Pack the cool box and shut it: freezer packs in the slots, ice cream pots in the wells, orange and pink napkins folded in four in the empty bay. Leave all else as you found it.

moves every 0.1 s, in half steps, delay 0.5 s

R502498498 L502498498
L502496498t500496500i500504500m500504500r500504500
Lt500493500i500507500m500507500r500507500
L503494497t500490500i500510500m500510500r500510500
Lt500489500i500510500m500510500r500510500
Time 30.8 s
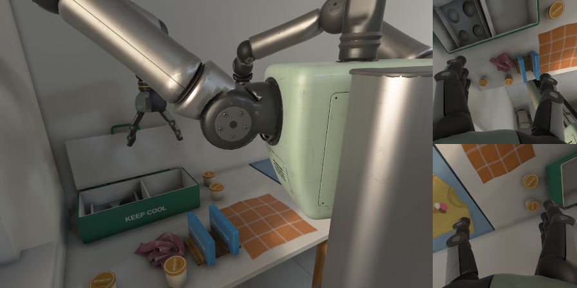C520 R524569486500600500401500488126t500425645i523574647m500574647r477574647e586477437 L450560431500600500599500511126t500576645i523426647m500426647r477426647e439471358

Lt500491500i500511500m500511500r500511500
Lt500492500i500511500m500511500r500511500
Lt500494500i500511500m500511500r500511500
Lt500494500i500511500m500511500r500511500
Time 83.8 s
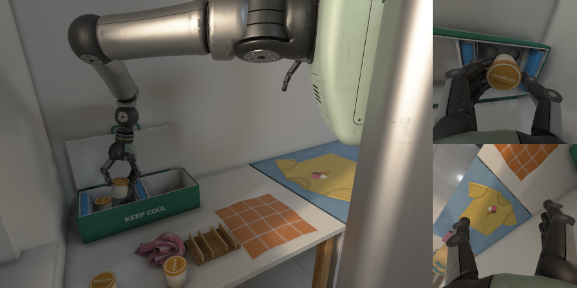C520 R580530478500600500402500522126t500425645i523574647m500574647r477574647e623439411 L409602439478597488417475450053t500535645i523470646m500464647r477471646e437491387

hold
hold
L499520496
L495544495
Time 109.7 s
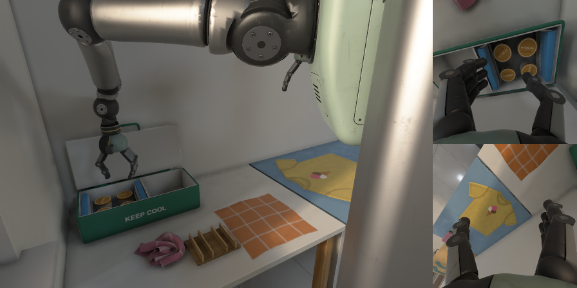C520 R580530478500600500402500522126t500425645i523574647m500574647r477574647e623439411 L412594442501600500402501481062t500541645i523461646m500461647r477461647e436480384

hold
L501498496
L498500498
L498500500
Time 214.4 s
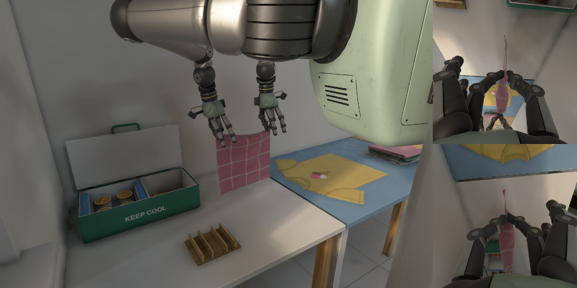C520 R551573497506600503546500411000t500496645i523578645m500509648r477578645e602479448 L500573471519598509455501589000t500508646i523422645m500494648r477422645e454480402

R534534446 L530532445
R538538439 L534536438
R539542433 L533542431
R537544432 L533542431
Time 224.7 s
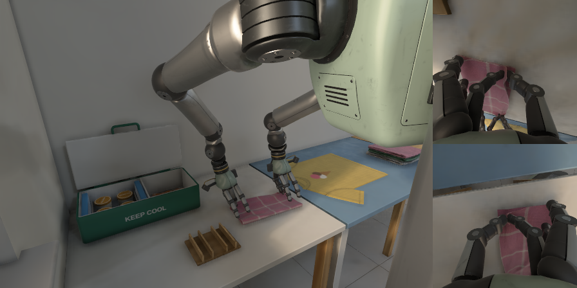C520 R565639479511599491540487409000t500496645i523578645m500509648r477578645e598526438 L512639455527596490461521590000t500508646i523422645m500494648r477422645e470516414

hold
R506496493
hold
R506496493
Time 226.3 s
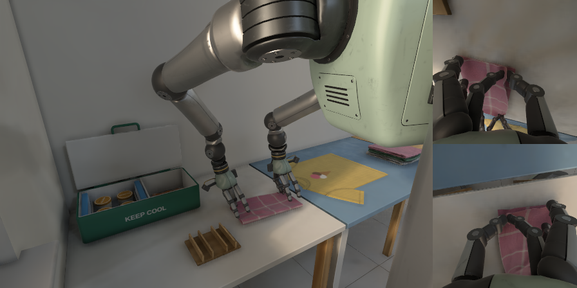C520 R565639479511599491540487409000t500496645i523578645m500509648r477578645e599525439 L512639455527596490461521590000t500508646i523422645m500494648r477422645e470516414

R505460495t500490500i500506495m500508500r500508493 L502462498t500509500i500491493m500491500
R507432495i500504496m500502500r500506495 L506442499498498500500m500498500
R519412496t500499500 L519438498497482503500
R534406493i500502498 L531446496496464507500i500499499e487476495
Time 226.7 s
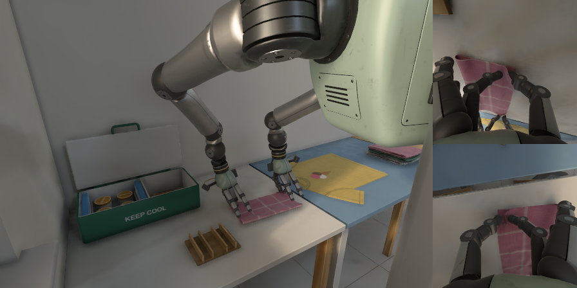C520 R565639479512599491540487409017t500482645i523595636m500517646r477593637e599525439 L512639455527596490461521590018t500519645i523409638m500483646r477407637e470516414

R555412491 L540460496496448511500e496490499
R570420490i500503498 L547470498495438513500e503500503
R577426492i500504497e585438522 L550478496495434513500
R575430492i500502498e575432514 L550480496495436513500
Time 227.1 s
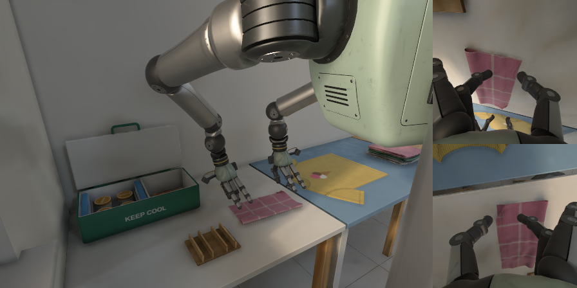C520 R566628479511599492540488409044t500468645i523601631m500530647r477602630e606517446 L513630455527596490458521588044t500532645i523398630m500470647r477398630e467511413

R575428492e574438510 L550480496495434513500
R572432491e573450501 L550480496495434513500
R555448491i500502498e551454499 L551480499495434513500
R536466493e525460497 L551480499495434513500
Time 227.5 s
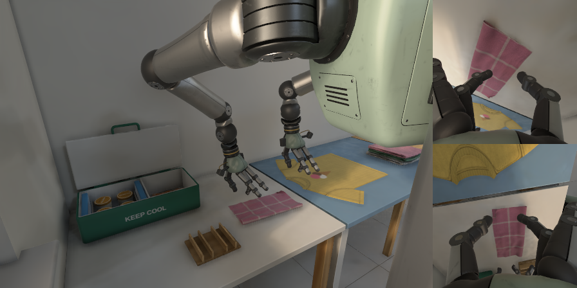C520 R578609478511599492540488409044t500468645i523601631m500530647r477603629e626503455 L521622455522598497425519564044t500532645i523398629m500470647r477398629e464508412

R519482496498500500500e509476498 L549480498495434513500
L545482499496438511500
L539484498496448509500
L529486498498462508500e544490526
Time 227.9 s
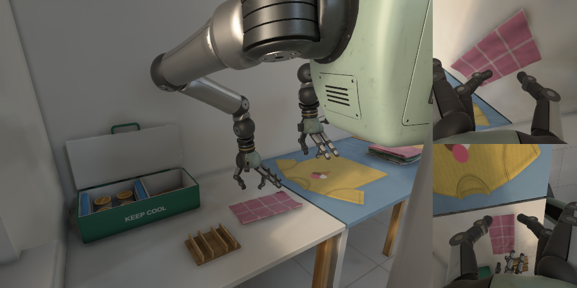C520 R594595477511599492540488409044t500468645i523601631m500530647r477603629e644489457 L532618454512599501403512519044t500532645i523398629m500470647r477398629e469511415

L515492497499480504500
hold
hold
L498498498500500500500
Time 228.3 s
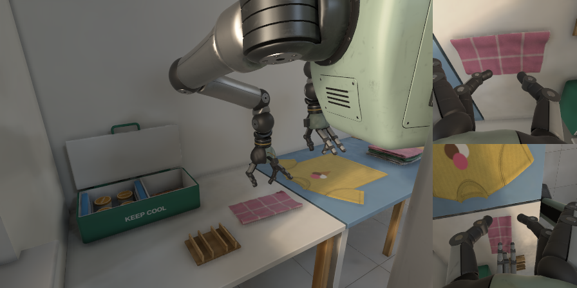C520 R597592476511599491540488409044t500468645i523601631m500530647r477603629e648483457 L542614454503600501404503472044t500532645i523397629m500470647r477398629e479513422

hold
hold
hold
hold
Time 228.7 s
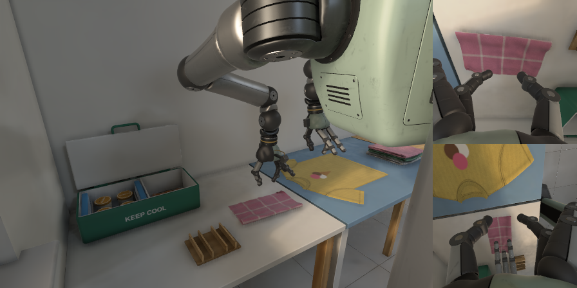C520 R597592476511599491540487409044t500468645i523601631m500530647r477603629e648483457 L545613454500600500408500460044t500532645i523397629m500470647r477398629e484512425

R500498498
R498498500 L498500498
R496500501
hold
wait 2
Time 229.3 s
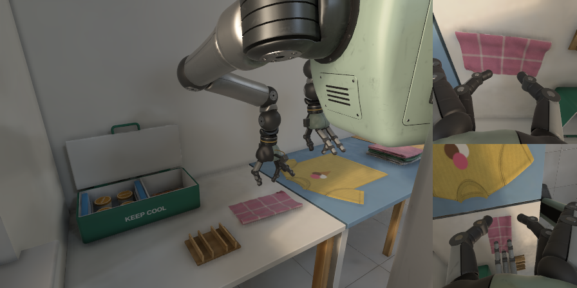C520 R597592476511599491540487409044t500468645i523601631m500530647r477603629e648483457 L545613454500600500408500460044t500532645i523397629m500470647r477398629e484512425

L500518502
L499542506500502500500
L498562510
R500498498 L499574512502504498500
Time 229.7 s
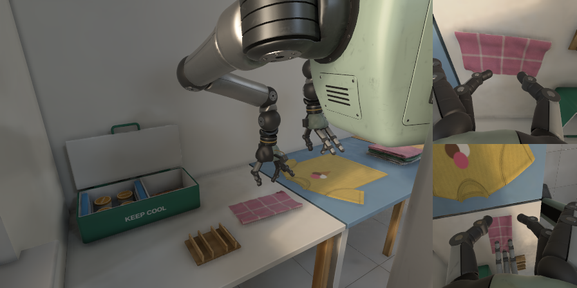C520 R596592477511599491540487409044t500468645i523601631m500530647r477603629e647483457 L544613454500600500408500460044t500532645i523397629m500470647r477398629e484512425

L500572510
L501560506
L500546502500502500500e522520501
L500536500
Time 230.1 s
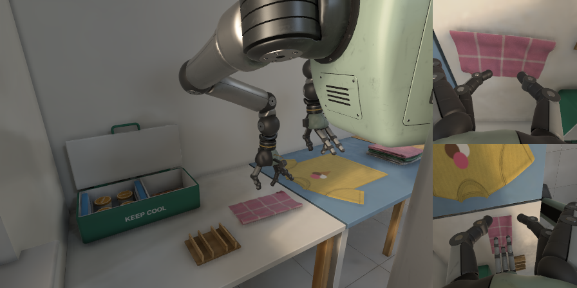C520 R596592476511599491540487409044t500468645i523601631m500530647r477603629e647483457 L544620456500600499408500461044t500532645i523397629m500470647r477398629e486515425

L500530500
L500524498
L500514498
hold
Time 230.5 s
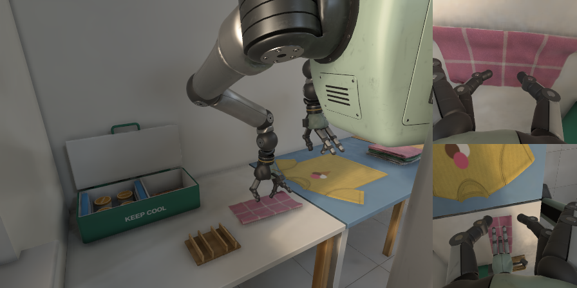C520 R596592477511599491540487409044t500468645i523601631m500530647r477603629e647483457 L544635458501600500408501462044t500532645i523397629m500470647r477398629e490523424

L499504496
hold
Lm500498501
hold
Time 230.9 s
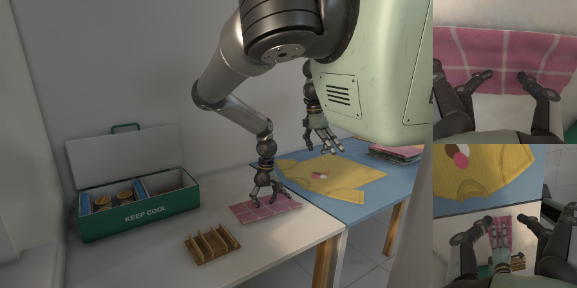C520 R597592477511599491540487409044t500468645i523601631m500530647r477603629e647483457 L544641458501600500407501463043t500532645i523397629m500471646r477398629e494526423

hold
Lt500499500
L498504498500500500500m500497501
Lt500496500m500502501
R500498498 L499506496t500495500m500504501
hold
L497506495500500500500t500495500m500504500
L497504495t500495500m500505500
Lt500495500
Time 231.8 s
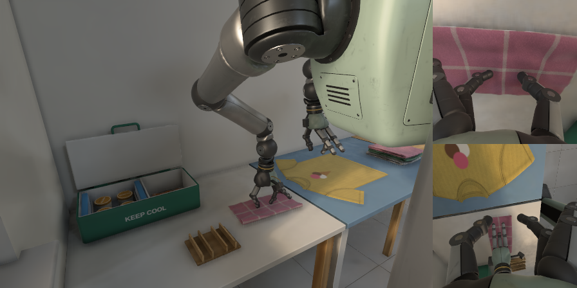C520 R597592476511599491540487409044t500468645i523601631m500530647r477603629e647483457 L544641458501600500407501463043t500532645i523397629m500471646r477398629e493526423

Lt500495500m500504500
Lt500495500m500504500
L500506498t500495500m500504500
Lt500495500m500504500
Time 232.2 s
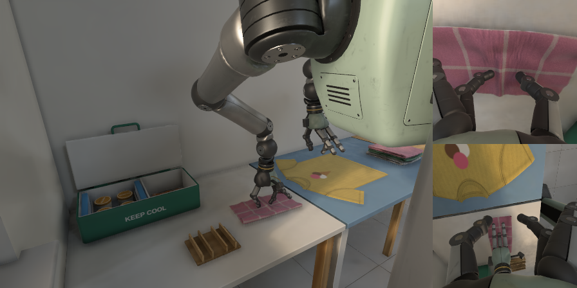C520 R597592476511599491540487409044t500468645i523601631m500530647r477603629e647483457 L544640458501600500407501463037t500528645i523397629m500474646r477398629e493526423

L499504496m500504500
Lt500496500
Lt500496501m500503501
Lm500503501
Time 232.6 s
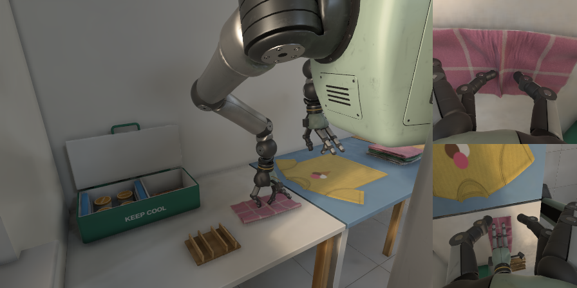C520 R597592476511599491540487409044t500468645i523601631m500530647r477603629e647483457 L544641458501600500407501463028t500524645i523397629m500478646r477398629e493526423

L501506496t500496500m500504500
Lt500495500m500505500
L501504496t500495500
Lt500495500m500504500
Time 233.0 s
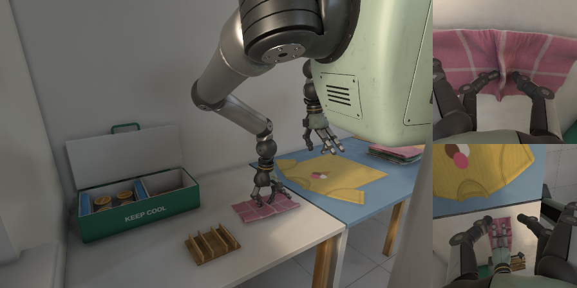C520 R597592476511599491540487409044t500468645i523601631m500530647r477603629e647483457 L544641458501600500407501463020t500520644i523397629m500482646r477398629e493526423

L500506498t500495500m500504500
Lt500501500m500504500
L501504496t500501500m500504500
Lm500504500
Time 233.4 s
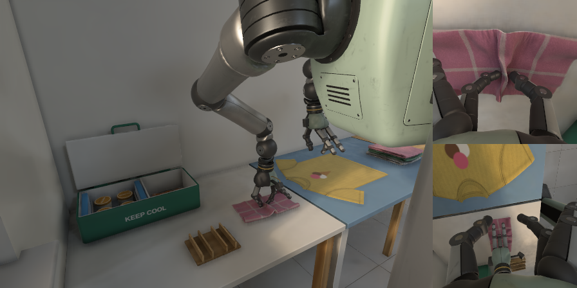C520 R597592476511599491540488409044t500468645i523601631m500530647r477603629e647483457 L544640458501600500407501463013t500516645i523397629m500486646r477398629e493526423

Lm500504500
L499504496m500504501
L499506496m500504501
Lm500504500
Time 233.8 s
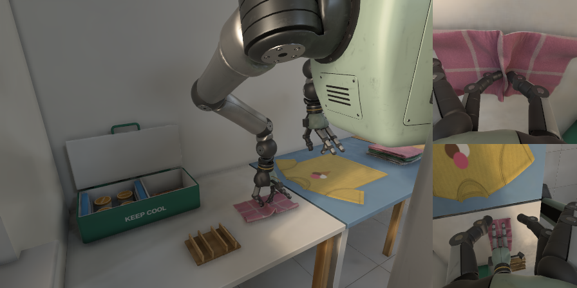C520 R597592476511599491540487409044t500468645i523601631m500530647r477603629e647483457 L544641458501600500407501463005t500512645i523397629m500490646r477398629e493526423

Lm500501500
L497506495t500494498i500502502m500508496r500501501
Lt500488495i500506505m500516491r500504504
Lt500485494m500521488r500508506
